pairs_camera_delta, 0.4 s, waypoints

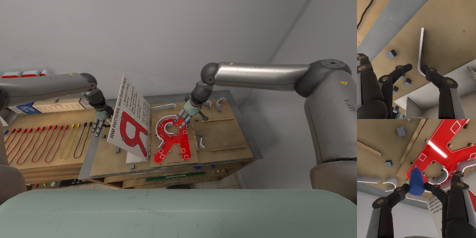R 54 -16 695, -18 42 89, -72 56 -41, 28, tips 0 -23 144, 23 84 143, 0 23 146, -23 77 145. L -424 31 768, -7 62 78, 62 -59 52, 18, tips 0 19 145, 23 -100 131, 0 -17 146, -23 -103 129. Base. Head 0 55. Camera 726, 0 -57 -82

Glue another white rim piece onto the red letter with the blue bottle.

R: position x=+1 y=-1 z=+0 rotation rx=+0.0 ry=-0.1 rz=+0.0 grip=-15 thumb thumb_x=+0 thumb_y=+8 thumb_z=-3 index index_x=+0 index_y=+5 index_z=-4 middle middle_x=+0 middle_y=-13 middle_z=-5 ring ring_x=+0 ring_y=+0 ring_z=+0 | L: position x=+2 y=-1 z=+0 rotation rx=+0.0 ry=+0.0 rz=-0.1 thumb thumb_x=+0 thumb_y=+0 thumb_z=+0 index index_x=+0 index_y=-4 index_z=-4 middle middle_x=+0 middle_y=+0 middle_z=+0 ring ring_x=+0 ring_y=-1 ring_z=-1 | base forward=+0 left=+0 turn_left=+0.0
